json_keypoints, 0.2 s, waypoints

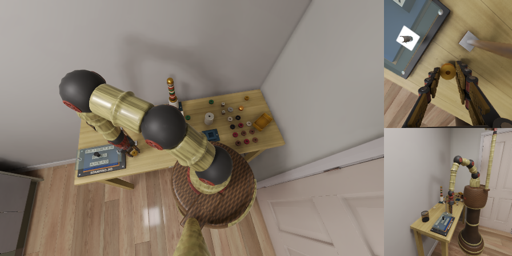R 506 127 45, 0 -1 -100, -4 -100 1, 33. Camera 20 146 1070, 26 -34 -90, -79 -62 1
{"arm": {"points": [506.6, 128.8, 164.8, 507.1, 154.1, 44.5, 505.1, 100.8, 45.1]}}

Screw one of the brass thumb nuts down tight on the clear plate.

{"arm": {"points": [519.0, 148.8, 207.7, 518.8, 169.9, 87.4, 517.9, 125.0, 87.9]}}
